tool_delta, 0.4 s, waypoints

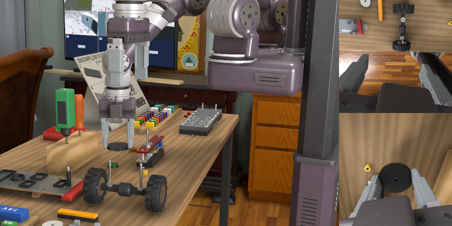R -133 370 1264, 1 100 0, -100 1 0, 56. L -82 152 1016, 0 100 0, 42 0 91, 94. Base. Camera 461, 0 22 98, 100 -2 0

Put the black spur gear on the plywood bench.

R502503556499501500490 B500500500
